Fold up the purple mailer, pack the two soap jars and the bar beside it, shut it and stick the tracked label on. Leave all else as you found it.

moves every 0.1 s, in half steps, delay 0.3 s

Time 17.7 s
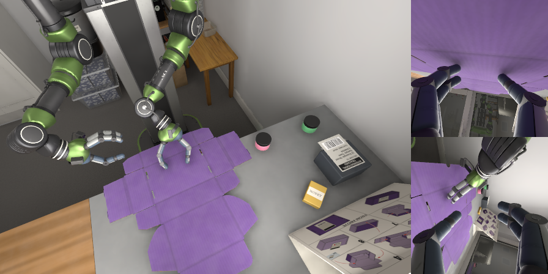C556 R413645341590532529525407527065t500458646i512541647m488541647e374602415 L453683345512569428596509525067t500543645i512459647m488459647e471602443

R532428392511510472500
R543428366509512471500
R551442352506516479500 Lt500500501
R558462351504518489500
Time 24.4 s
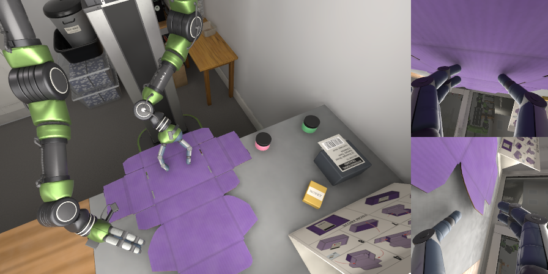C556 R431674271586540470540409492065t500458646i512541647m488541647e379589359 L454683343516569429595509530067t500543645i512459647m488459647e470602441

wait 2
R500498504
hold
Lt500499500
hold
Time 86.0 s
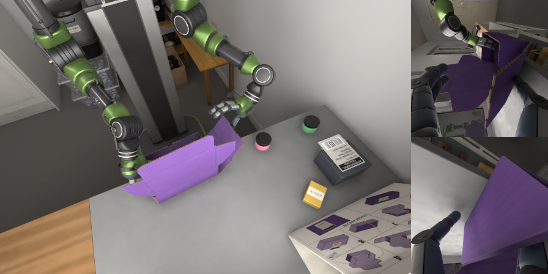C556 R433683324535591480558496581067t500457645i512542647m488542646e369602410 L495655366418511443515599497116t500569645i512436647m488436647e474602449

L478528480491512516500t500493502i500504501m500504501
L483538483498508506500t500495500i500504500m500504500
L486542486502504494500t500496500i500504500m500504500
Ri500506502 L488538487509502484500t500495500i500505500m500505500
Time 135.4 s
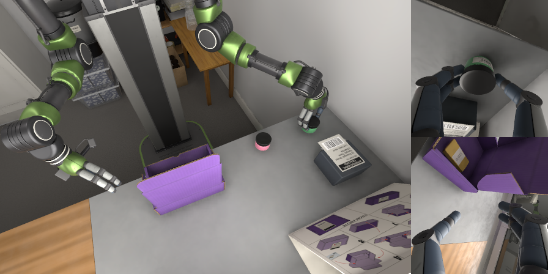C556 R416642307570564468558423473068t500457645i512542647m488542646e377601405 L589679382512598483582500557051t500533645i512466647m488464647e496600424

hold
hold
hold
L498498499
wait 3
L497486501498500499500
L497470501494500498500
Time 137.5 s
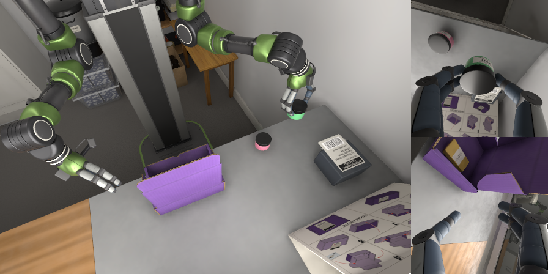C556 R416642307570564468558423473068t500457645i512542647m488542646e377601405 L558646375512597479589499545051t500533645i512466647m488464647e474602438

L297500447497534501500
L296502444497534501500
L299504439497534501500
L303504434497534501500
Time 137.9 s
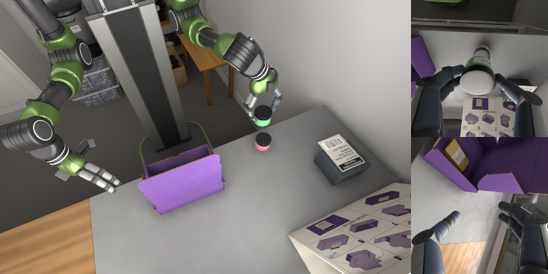C556 R416642307570564468558423473068t500457645i512542647m488542646e377601405 L530645368508597476595499530051t500533645i512466647m488464647e470600451

L308506425497534503500
L316508415499530504500
L333514399499522504500
L360522381499512502500
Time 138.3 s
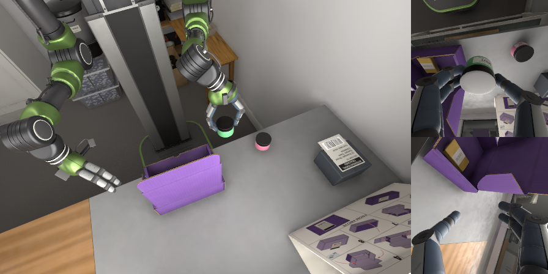C556 R416642307570564468558423473068t500457645i512542647m488542646e377601405 L494645357504596474600499510051t500533645i512466647m488464647e483599455

L406536367
L451550361
L487570375
L503586398
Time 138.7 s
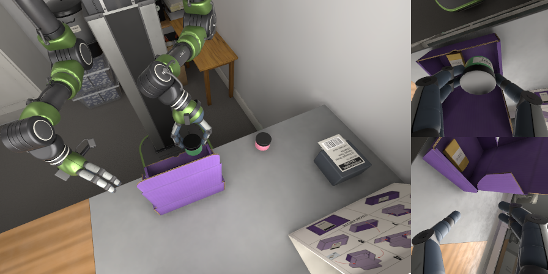C556 R416642307570564468558423473068t500457645i512542647m488542646e377601405 L470649339501596474600499500051t500533645i512466647m488464647e481602434

L508598435
L507598464
L504588484502500501500
L502572494506500500500
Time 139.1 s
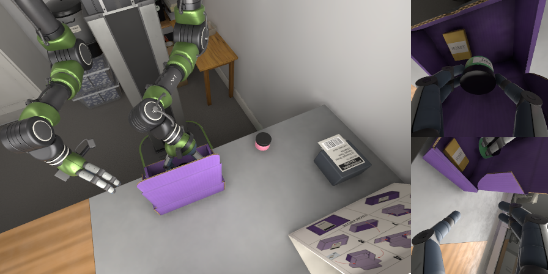C556 R416642307570564468558423473068t500457645i512542647m488542646e377601405 L468662321500597474600500500051t500533645i512466647m488464647e476601417

L501552498508500501500
L500538500508500501500
L500528504506500500500
hold
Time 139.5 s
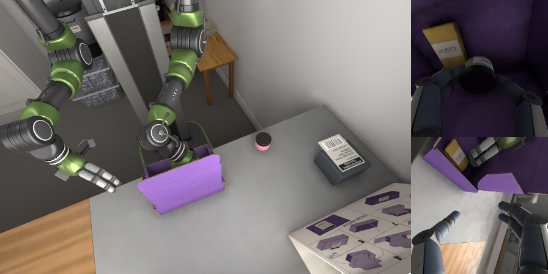C556 R416642307570564468558423473068t500457645i512542647m488542646e377601405 L469673318500597476600500500051t500533645i512466646m488465647e475600413

Li500511499m500511498
L500512504
hold
hold
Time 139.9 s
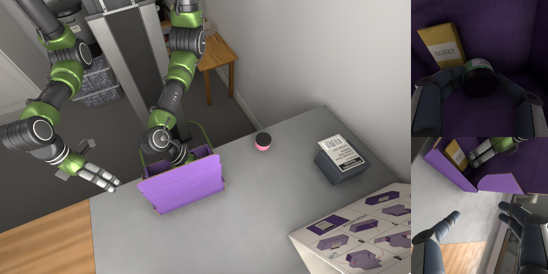C556 R416642307570564468558423473068t500457645i512542647m488542646e377601405 L469676318499598478600501500051t500535645i512467645m488466646e474599410

L501500503
L503490503500500494500
L519488507499500487500
L532490510500500478500
L532502510501500477500
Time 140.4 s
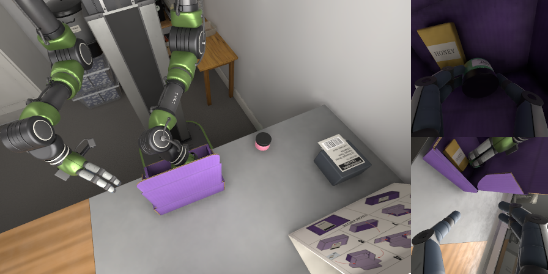C556 R416642307570564468558423473068t500457645i512542647m488542646e377601405 L469676318499598479600501500052t500535645i512467646m488466646e474599410

L520516508501500481500
L509524505501500487500
L503526503
L501518503
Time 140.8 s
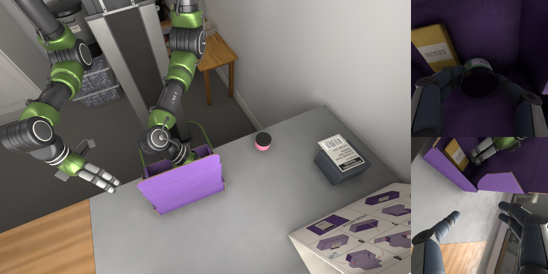C556 R415642307570564468558423473068t500457645i512542647m488542646e377601405 L473675319509597479600491500052t500534645i512466646m488465646e474599410

L501510503
hold
hold
hold
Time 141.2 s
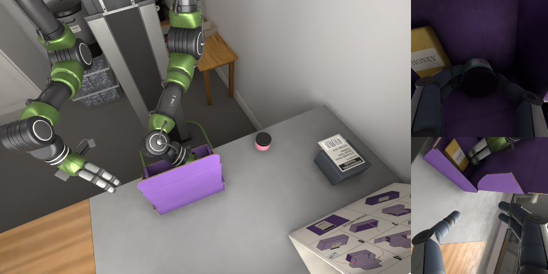C556 R415642307570564468558423473068t500457645i512542647m488542646e377601405 L474679319513597479599487500051t500534645i512466646m488465646e473599409

Lt500492498i500506499m500506499
Lt500501500i500501500m500501500
Lt500502500i500499500m500499500
Lt500503500i500497500m500497500
Lt500503500i500496500m500496500
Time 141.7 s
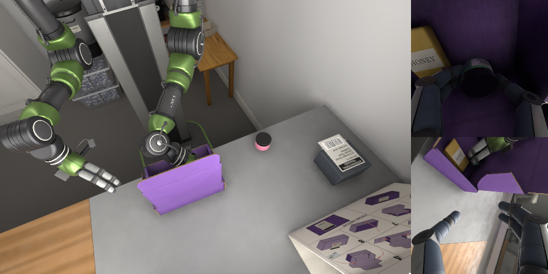C556 R415642307570564468558423473068t500457645i512542647m488542646e377601405 L474679319513597479599486500052t500534645i512466646m488464646e473599409

Lt500506500i500494500m500494500
Li500496500m500497500
Lm500499500
hold
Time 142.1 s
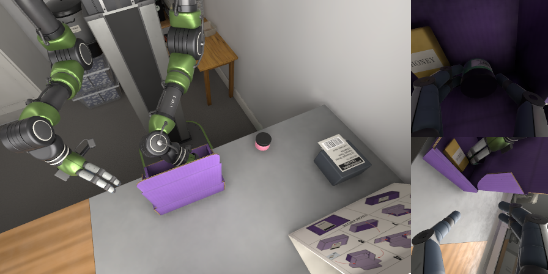C556 R416642307570564468558423473068t500457645i512542647m488542646e377601405 L474680319513597479599487500061t500539645i512462646m488460646e473599409

hold
L499490502497500501500
L499474502494500500500
L500450506487502499500
L498426510481502499500
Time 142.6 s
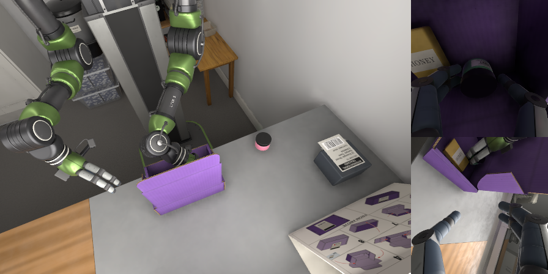C556 R416642307570564468558423473068t500457645i512542647m488542646e377601405 L474679319513597479599487500066t500542645i512459646m488459646e473599409

L496406522477502499500
L493392536474504501500
L488398558477500499500t500508500i500491500m500492500
L484418580485492501500t500510500i500490500m500491500
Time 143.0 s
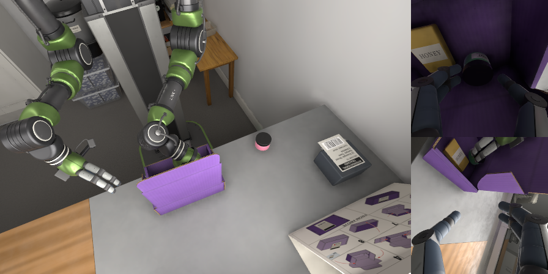C556 R415642307570564468558423473068t500457645i512542647m488542646e377601405 L473669320513595470599487500066t500542645i512459646m488459646e476601417

L491438606492482503500
L506448627498476506500
L542452639499472508500
L588456637501468509500
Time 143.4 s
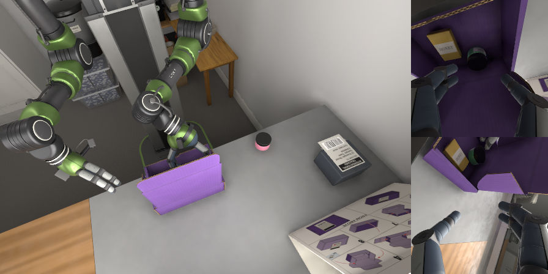C556 R416642307570564468558423473068t500457645i512542647m488542646e377601405 L472654332514591461599487505083t500550645i512451646m488451647e480602432

L635462621501464509500
L667470600501462509500
L686480573502462507500
L695488546500462506500
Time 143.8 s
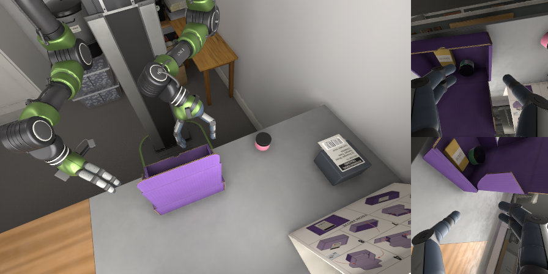C556 R416642307570564468558423473068t500457645i512542647m488542646e377601405 L484647353515592463597492522085t500552645i512450646m488450646e487600451

L688510524500464506500
L674540510500466504500
L647568508500468504500
L614586510500472504500
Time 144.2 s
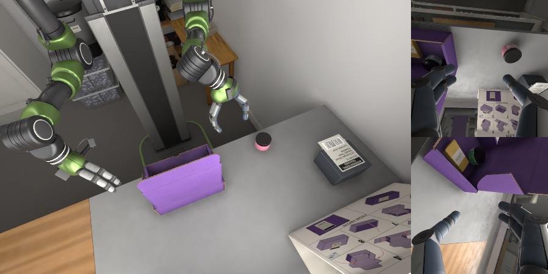C556 R416642307570564468558423473068t500457645i512542647m488542646e377601405 L514645362517593467591498541085t500552645i512450646m488450646e477598458

L577578513499478502500
L541552510
L517524505
hold
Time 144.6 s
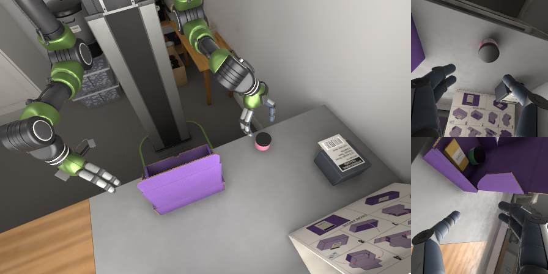C556 R416642307570564468558423473068t500457645i512542647m488542646e377601405 L535657363519593470583501556085t500552645i512450646m488450646e473600448

hold
hold
hold
hold
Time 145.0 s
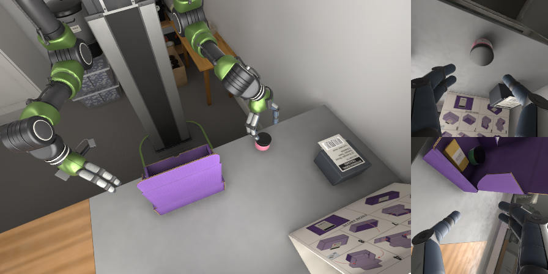C556 R416642307570564468558423473068t500457645i512542647m488542646e377601405 L537660363521593470582500558085t500552645i512450646m488450646e473601447

hold
L499500502
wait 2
L502518501503500503500
L502538501509500505500
L504560500512500509500
L503570499513500510500
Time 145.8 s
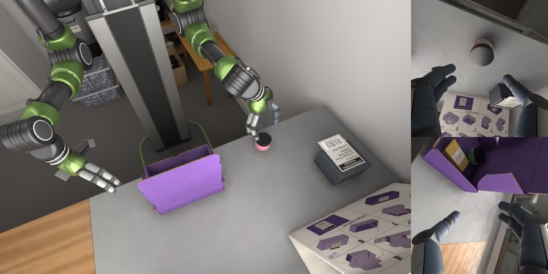C556 R416642307570564468558423473068t500457645i512542647m488542646e377601405 L537660363520593471582500558085t500552645i512450646m488450646e474601447

L502570501513500510500
L502562501513500510500
L501550503510500508500
L500534500507500505500
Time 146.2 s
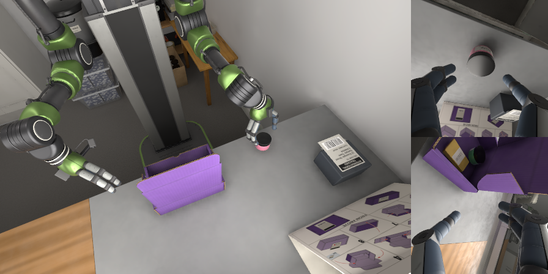C556 R416642307570564468558423473068t500457645i512542647m488542646e377601405 L538671363516596478582500558085t500552645i512450646m488450646e476601441

L499520502
L500508500502500501500
L499502502
Lt500495500i500505500m500504500
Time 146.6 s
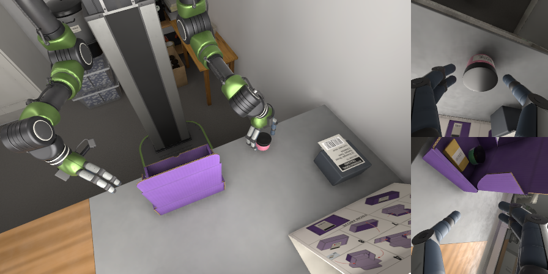C556 R416642307570564468558423473068t500457645i512542647m488542646e377601405 L538678363512598482582500558085t500552645i512450646m488450646e478602437

Lt500494500m500505500
Lt500494500i500506500m500505500
Lt500494500i500505500m500505500
Lt500494500i500505500m500505500
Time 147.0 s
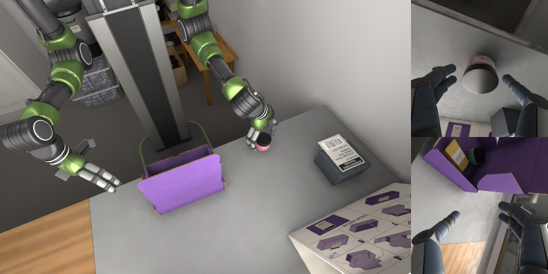C556 R416642307570564468558423473068t500457645i512542647m488542646e377601405 L538679363512598483582500558078t500548645i512453646m488453646e478602437

Lt500494500i500505500m500505500
Lt500495500i500505500m500505500
Lt500495500i500505500m500505500
Lt500495500i500505500m500505500
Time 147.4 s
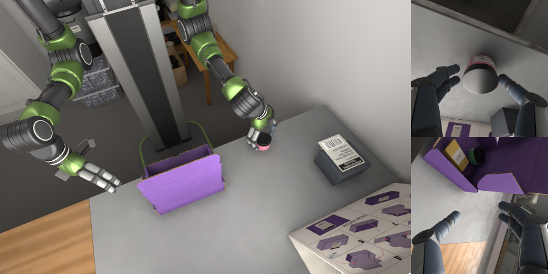C556 R416642307570564468558423473068t500457645i512542647m488542646e377601405 L538679363512598483582500558066t500541645i512459646m488458646e478602437

Lt500495500i500505500m500505500
Lt500495500i500505500m500505500
Lt500501500i500500501m500505500
Lt500497500i500502500m500502500
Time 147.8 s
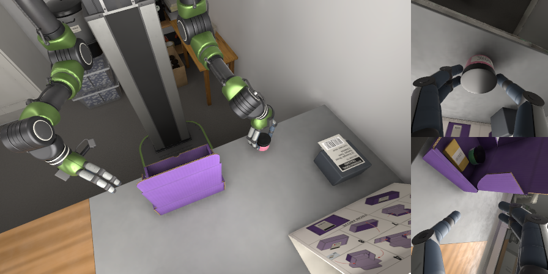C556 R416642307570564468558423473068t500457645i512542647m488542646e377601405 L538679363512598483582500558054t500535645i512464646m488464647e478602437

Lt500490498i500507499m500506499
Lt500484497i500512498m500510498
Lt500484497i500512498m500511498
Lt500484497i500513498m500513498
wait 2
L499488502498500499500
L499472502496500499500
L497446501
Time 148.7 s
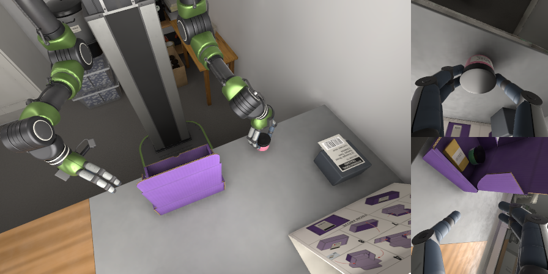C556 R416642307570564468558423473068t500457645i512542647m488542646e377601405 L538679363512598483582500558051t500533645i512465647m488465647e478602437

L495420502497500497500
L486394503499504497500
L471380504498508499500
L441378503498516499500
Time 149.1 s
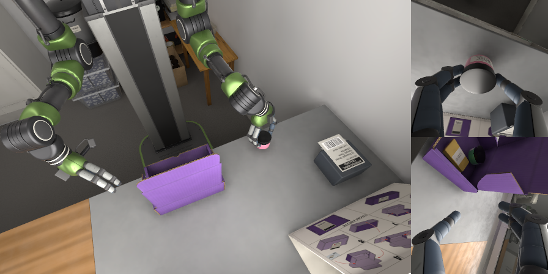C556 R416642307570564468558423473068t500457645i512542647m488542646e377601405 L538671363513597481582500558051t500533645i512465647m488465647e477602439

L408392500498522499500
L368426496498528499500
L341460489498530499500
L323486474497532501500
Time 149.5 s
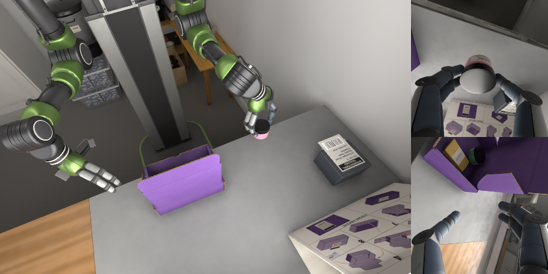C556 R416642307570564468558423473068t500457645i512542647m488542646e377601405 L530652363513597479586500551051t500533645i512465647m488465647e475601446

L319498457497532501500
L322506439497532501500
L330512425497530501500
L345524412497524501500
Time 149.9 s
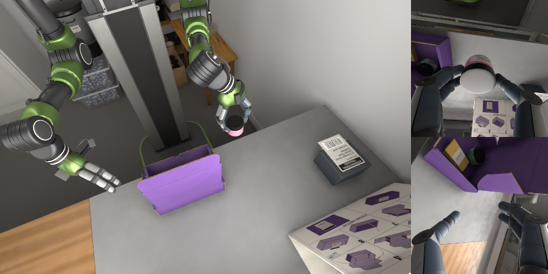C556 R416642307570564468558423473068t500457645i512542647m488542646e377601405 L503647360510597476593500536051t500533645i512465647m488465647e481600453

L368538403
L409564409499508502500
L450588420
L478602446
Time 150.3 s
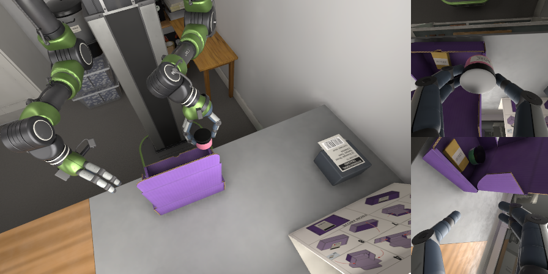C556 R416642307570564468558423473068t500457645i512542647m488542646e377601405 L477651347507596474597499523051t500533645i512465647m488465647e483602439

L493602469
L498588489504500501500
L501572496507500503500
L500552500509500504500
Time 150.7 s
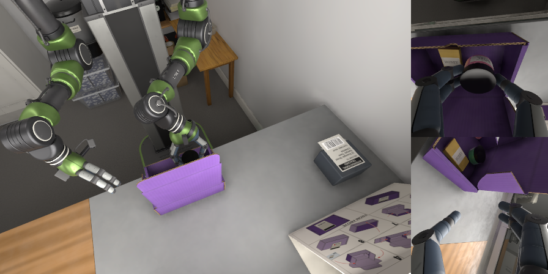C556 R415642307570564468558423473068t500457645i512542647m488542646e377601405 L470666336506596474598500521051t500533645i512465647m488465647e479602427

L500536500507500503500
L500520500
hold
hold
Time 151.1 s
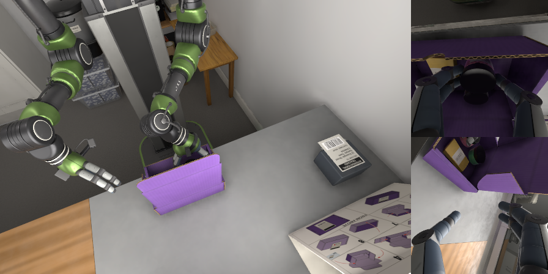C556 R416642307570564468558423473068t500457645i512542647m488542646e377601405 L470676335505597478598500521051t500533645i512465647m488465647e478602424

hold
Lt500489497i500510498m500510498
L499500502t500496500i500503500m500503500
Lt500501500i500499500m500499500
Lt500502500i500498500m500498500
Lt500503500i500497500m500497500
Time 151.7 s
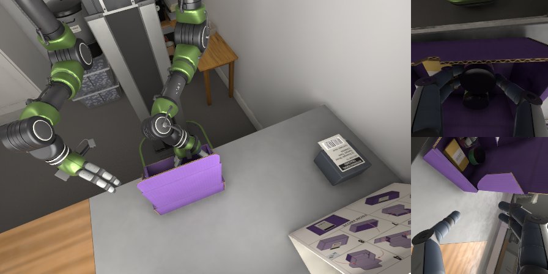C556 R416642307570564468558423473068t500457645i512542647m488542646e377601405 L470678335504598479598500521053t500534645i512465647m488465647e477601422

Lt500504500i500496500m500496500
Lt500506500i500495500m500494500
Lm500496500
Lm500498500
Lt500502500
L501496503
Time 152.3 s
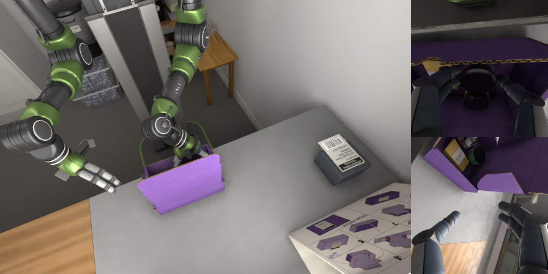C556 R416642307570564468558423473068t500457645i512542647m488542646e377601405 L470678335504598479598500521064t500540645i512460647m488459647e477601422

L501482503496500499500
R505494504500502500500 L500462504492500499500
R526474515497512497500 L497436507486500497500
R556450528492524493500 L496416516481500495500
R591424542485536488500 L495402528476500495500
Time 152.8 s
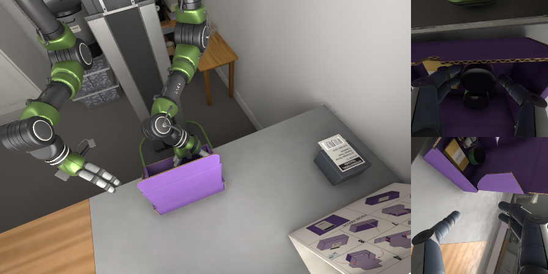C556 R416642307570564468558423473068t500457645i512542647m488542646e377601405 L470676335505598478598500521067t500543645i512459647m488459647e478602424

R615408547482546485500 L497398542475500497500t500496500i500504500m500504500
R635402544481552482500 L506408556483500504500t500488500i500512500m500512500
R648404532481554478500 L521422568492500514500t500488500i500512500m500512500
R659418511481556478500 L555438575499502525500t500488500i500512500m500512500
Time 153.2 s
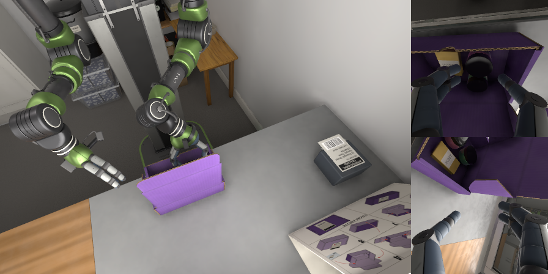C556 R423636309568561458553421470068t500457645i512542647m488542646e373600410 L470665337506595470598500521067t500543645i512459647m488459647e480602430

R662434492481554478500 L587448579504504534500t500488500i500512500m500512500
R644458477484546481500 L615460573505504536500t500488500i500513500m500513500
R618478467487538484500 L628470563503504537500t500489500i500512500m500512500
R584494466490528487500 L634478537503504537500t500493498i500506498m500506498
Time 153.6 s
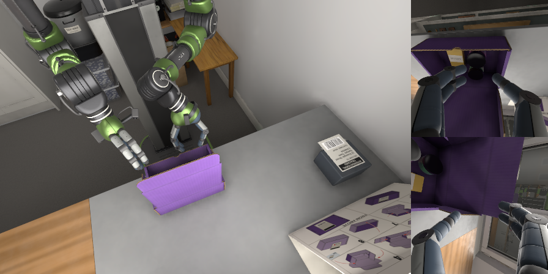C556 R446621314556549433535413466068t500457645i512542647m488542646e364600406 L473651347501593463598508521043t500530645i512470647m488470647e485601444

R547498478495518492500 L640484494504504540500t500496500i500504499m500504499
R521500489 L643490446506504541500t500493498i500506498m500506498
L630498392504504545500t500500501i500501501m500501501
L602508353505504547500t500495498i500504499m500504499
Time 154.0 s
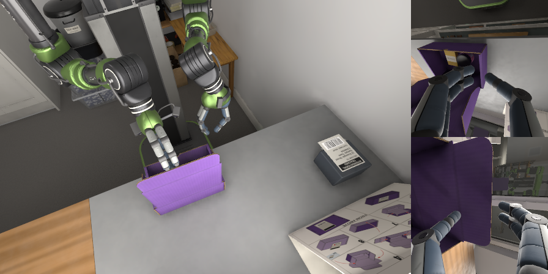C556 R467616308542538417518407467068t500457645i512542647m488542646e376602392 L492646357479592467594529519017t500517645i512484647m488484647e478599457

R500500500 L560530335505504547500t500502501i500498501m500498501
L520552338505504547500t500502501i500499501
L480572359505504543500i500498501m500498501
L451582384504504540500
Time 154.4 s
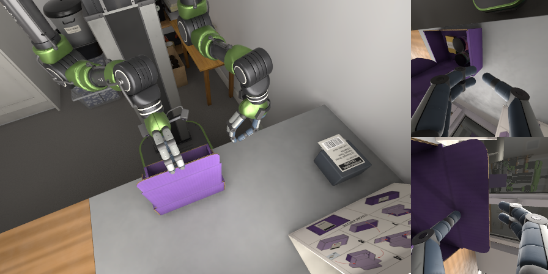C556 R470616306540536416515407467068t500457645i512542647m488542646e379602390 L514646339452583471582554518008t500512644i512487646m488487646e486601423

L435584414504502534500
L432580437504502529500
L437568463
L443558482
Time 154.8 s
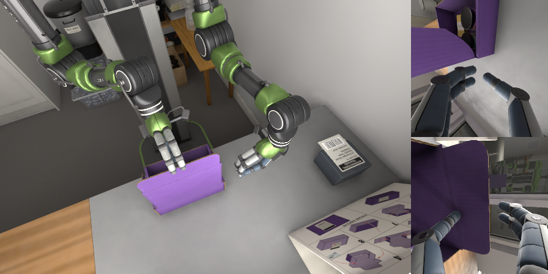C556 R470616307540536416515407467068t500457645i512542647m488542646e379602391 L511658316431569475566573517013t500515645i512486647m488486647e497595401

L446550494
L449546497
L450544496
L454540497
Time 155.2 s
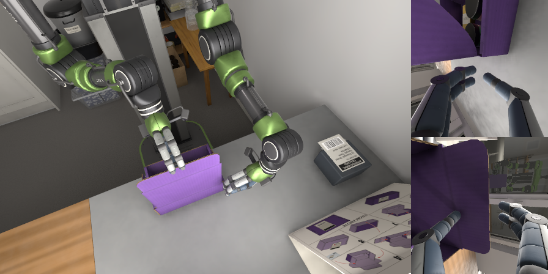C556 R470616306540536416515407467068t500457645i512542647m488542646e379602391 L501669309424561477559579518013t500515645i512486647m488485647e498592393

L467528502
L480516507
L490506509
L495500507
